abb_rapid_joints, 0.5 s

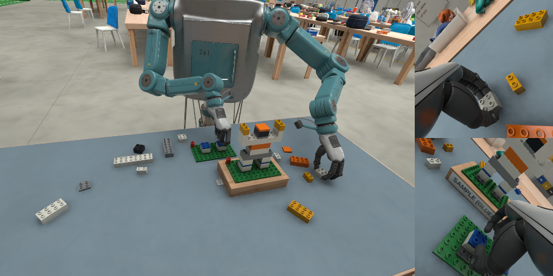R joints 41 6 -67 100 7 -82 47, 427 69 40, 1 0 -100, 91 41 1, 16, tips 17 25 106, 17 68 107, 6 44 63. L joints 31 60 -42 96 27 -61 65, 506 431 19, 0 0 -100, -89 -46 0, 30, tips 16 -23 124, 24 -68 126, 7 -68 126. Torso joints 320. Base. Camera 1096 63 524, -82 -6 -57, -11 99 6
T_ROB_R: MoveAbsJ [41.1,5.6,-66.6,100.2,7.2,-81.9,46.9], vmax, fine, tool0;
T_ROB_R: g_MoveTo 15.9;
T_ROB_R: Set_thumb [16.6,25.4,106.0];
T_ROB_R: Set_index [17.3,68.1,107.0];
T_ROB_R: Set_middle [6.4,44.5,63.3];
T_ROB_L: MoveAbsJ [31.2,60.0,-42.4,96.4,27.1,-60.8,65.4], vmax, fine, tool0;
T_ROB_L: g_MoveTo 29.6;
T_ROB_L: Set_thumb [15.6,-23.5,124.5];
T_ROB_L: Set_index [24.3,-68.1,125.6];
T_ROB_L: Set_middle [6.8,-68.0,125.7];
Set_torso [319.9];
Set_base [0.0,0.0,0.0];

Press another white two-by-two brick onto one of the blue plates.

T_ROB_R: MoveAbsJ [42.6,4.9,-65.1,102.8,8.7,-85.9,46.0], vmax, fine, tool0;
T_ROB_R: g_MoveTo 16.0;
T_ROB_R: Set_thumb [16.3,25.0,106.1];
T_ROB_R: Set_index [17.0,68.9,106.9];
T_ROB_R: Set_middle [6.4,43.3,74.3];
T_ROB_L: g_MoveTo 10.9;
T_ROB_L: Set_thumb [18.6,-53.7,113.6];
T_ROB_L: Set_index [21.8,-53.1,120.6];
T_ROB_L: Set_middle [5.7,-53.0,119.6];
